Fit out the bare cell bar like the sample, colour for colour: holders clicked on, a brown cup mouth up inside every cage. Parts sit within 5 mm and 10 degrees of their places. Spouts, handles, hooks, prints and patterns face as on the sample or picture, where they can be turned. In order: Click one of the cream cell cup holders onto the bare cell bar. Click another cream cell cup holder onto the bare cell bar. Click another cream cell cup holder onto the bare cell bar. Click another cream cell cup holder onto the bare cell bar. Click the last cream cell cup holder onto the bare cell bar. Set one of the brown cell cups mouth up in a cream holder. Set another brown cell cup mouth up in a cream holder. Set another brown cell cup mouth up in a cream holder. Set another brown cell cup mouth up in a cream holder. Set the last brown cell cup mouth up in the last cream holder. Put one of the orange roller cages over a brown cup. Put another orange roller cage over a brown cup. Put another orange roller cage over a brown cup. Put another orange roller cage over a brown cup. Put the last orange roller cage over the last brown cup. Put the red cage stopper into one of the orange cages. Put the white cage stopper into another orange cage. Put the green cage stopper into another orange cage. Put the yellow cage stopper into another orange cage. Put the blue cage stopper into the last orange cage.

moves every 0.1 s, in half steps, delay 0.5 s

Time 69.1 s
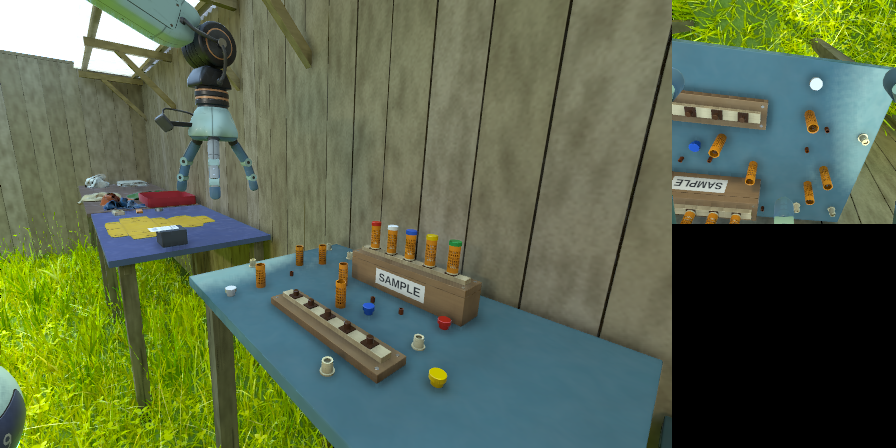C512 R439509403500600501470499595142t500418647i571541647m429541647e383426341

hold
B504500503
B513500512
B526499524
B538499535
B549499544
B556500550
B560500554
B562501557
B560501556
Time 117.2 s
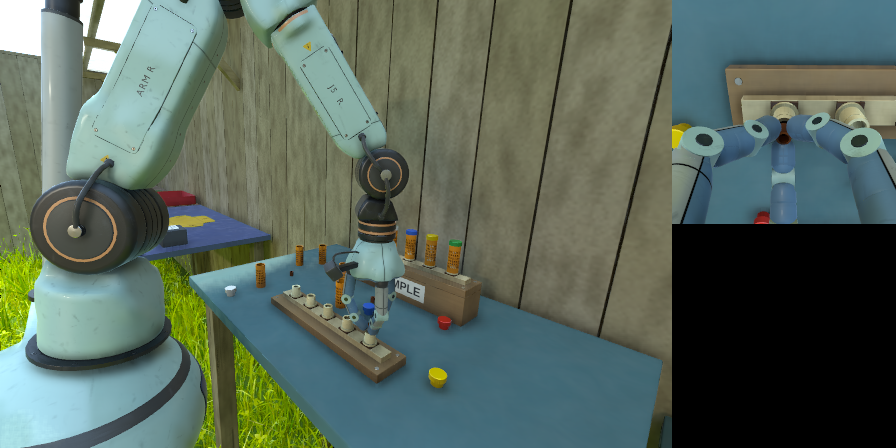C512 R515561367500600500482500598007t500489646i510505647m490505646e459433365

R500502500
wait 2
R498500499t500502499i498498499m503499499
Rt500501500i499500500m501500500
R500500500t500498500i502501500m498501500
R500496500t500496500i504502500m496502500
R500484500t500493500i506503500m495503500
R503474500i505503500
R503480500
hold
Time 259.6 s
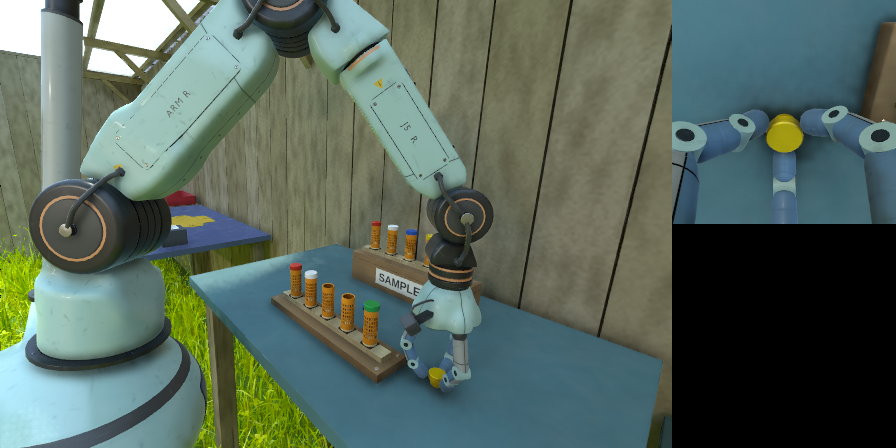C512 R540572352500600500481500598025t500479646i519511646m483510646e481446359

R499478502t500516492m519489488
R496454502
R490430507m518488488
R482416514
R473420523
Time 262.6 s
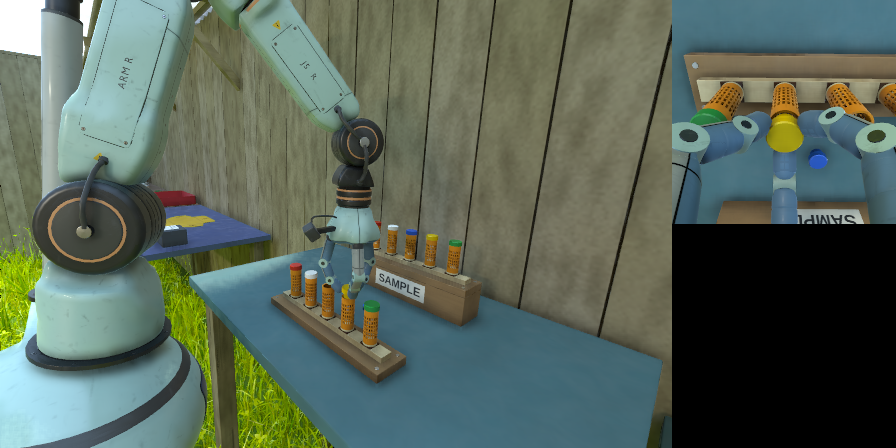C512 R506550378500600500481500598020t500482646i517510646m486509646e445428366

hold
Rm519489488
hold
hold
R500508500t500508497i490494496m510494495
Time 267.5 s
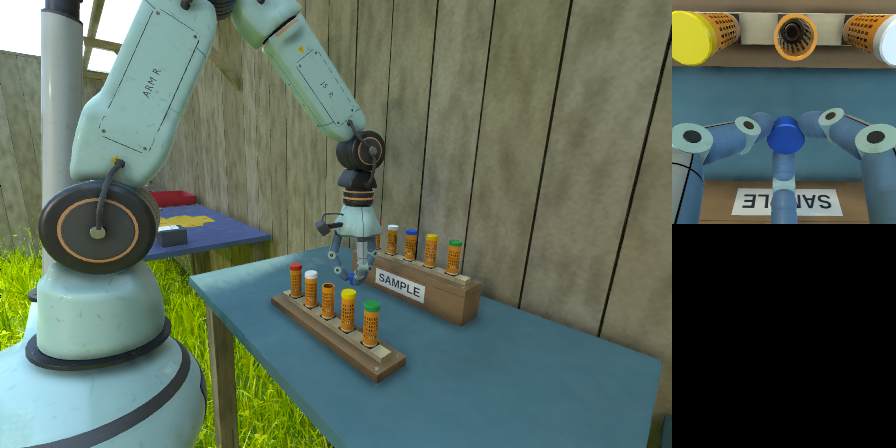C512 R508551397500600500481500598021t500483646i516510646m484509646e452431373

R495516496
hold
hold
hold
R500504500
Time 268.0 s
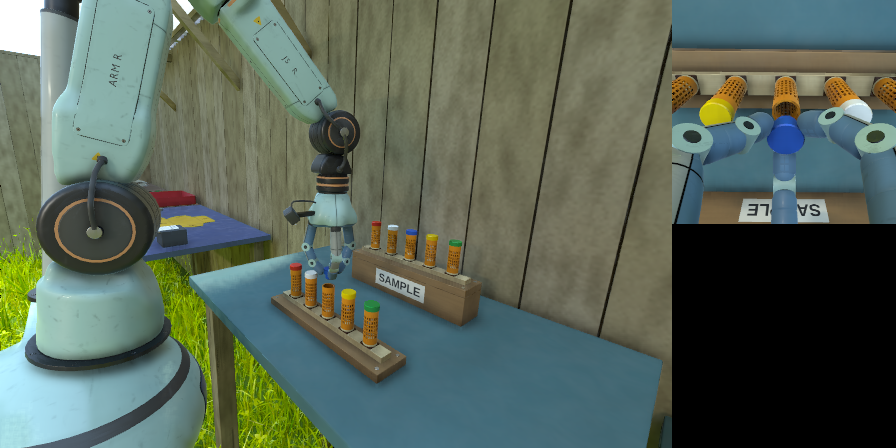C512 R497546389500600500481500598021t500483646i517510646m484510646e437426365

R500508500
R500510500
R500512500
R500512500
R500512500
R498514499
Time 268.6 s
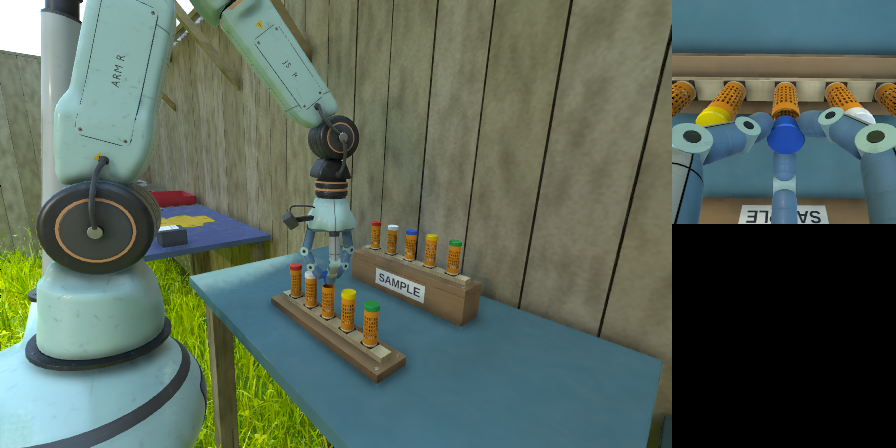C512 R496548389500600500481500598021t500483646i517510646m484510646e438426365

R498516499
R500516500
R500516500
hold
hold
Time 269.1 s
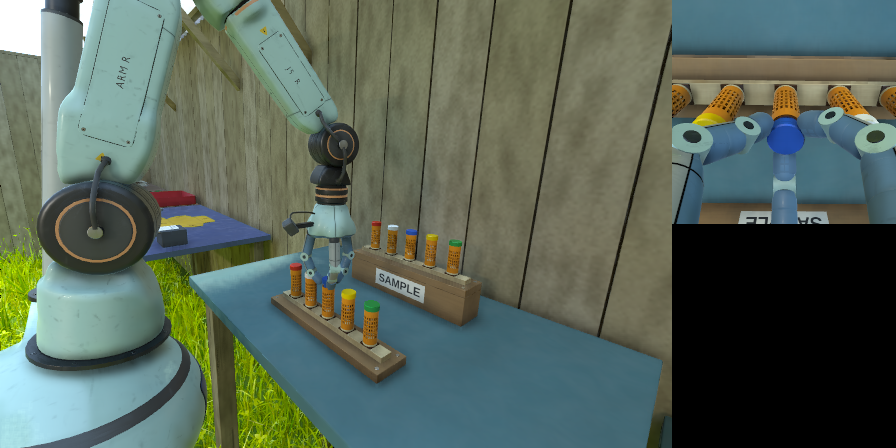C512 R496551389500600500481500598020t500483646i517510646m484510646e440427366

R499506502t500512494i485491492m514491492
R499502502t500504498i494497498m505497498
R500502500t500499500i501501500m499501500
R500498500t500497500i503502500m498502500
R500480500t500496500i504502500m496502500
R500458500t500482500i515509500m485509500
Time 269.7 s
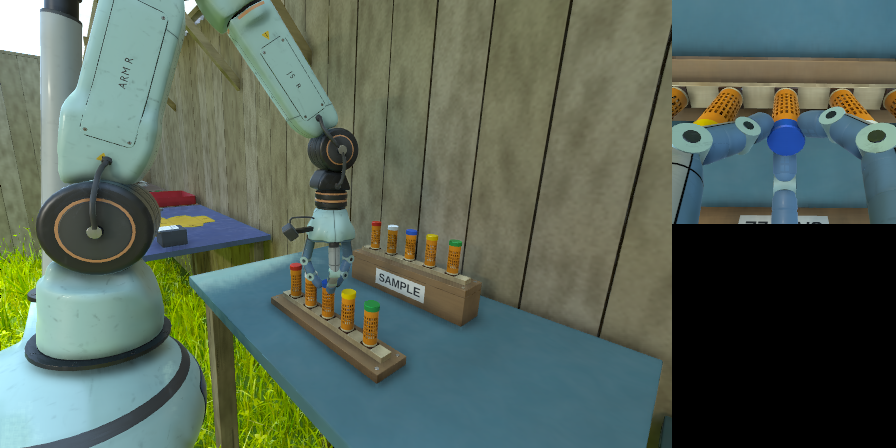C512 R496553389500600500481500598020t500483646i517510645m485510645e442427367

R497440498t500471500i524514501m475514501
R495432494t500472501i523513501m476514501
R488430489t500483500
R482434484t500493500m492504500
R473436476
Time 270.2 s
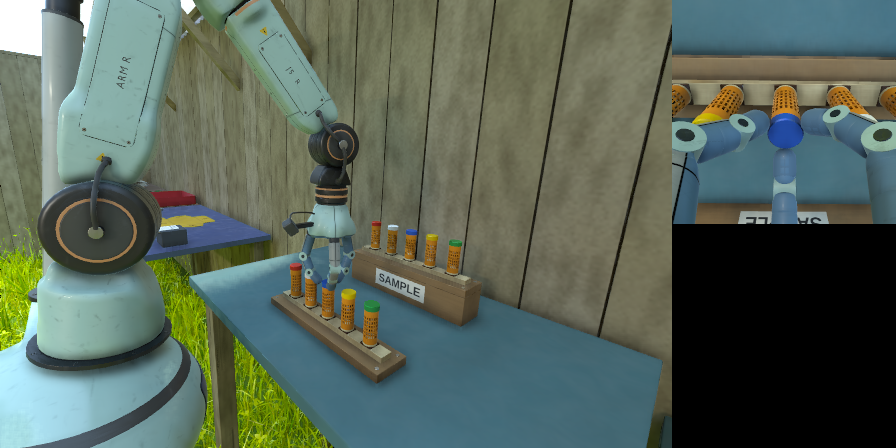C512 R496549389500600500481500598029t500478646i520512646m481512646e440426366

R467438471
R469452475
R479470482
R490486490
hold
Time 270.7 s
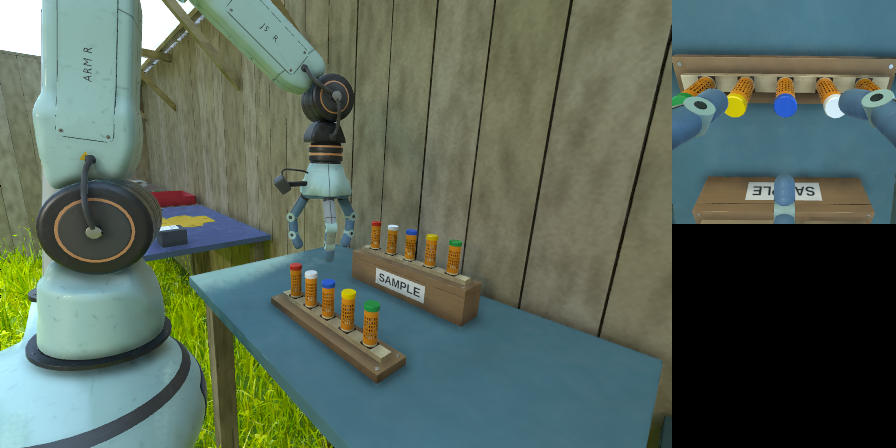C512 R493531386500600500481500598088t500448647i545526647m455526647e425424360

hold
hold
hold
hold
hold
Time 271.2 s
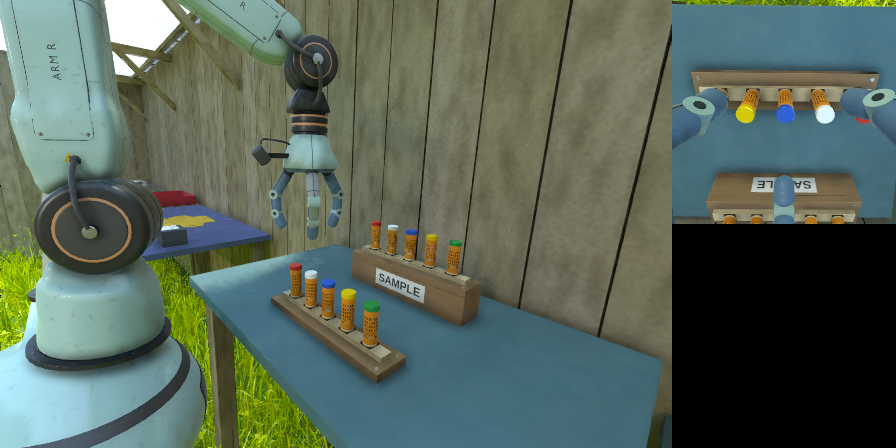C512 R487521381500600500481500598089t500447647i545526647m455526647e412424355

hold
hold
hold
hold
hold
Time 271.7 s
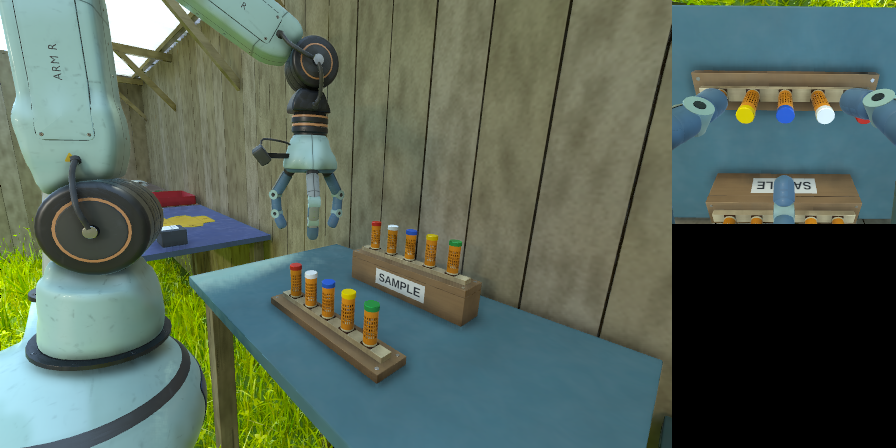C512 R487522381500600500481500598089t500447647i545526647m455526647e412424355

hold
hold
hold
hold
hold
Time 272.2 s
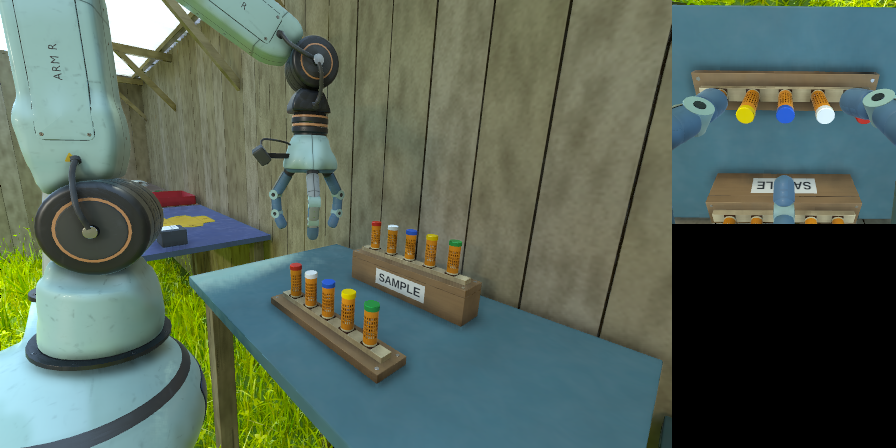C512 R487522381500600500481500598089t500447647i545526647m455526647e412424355

done
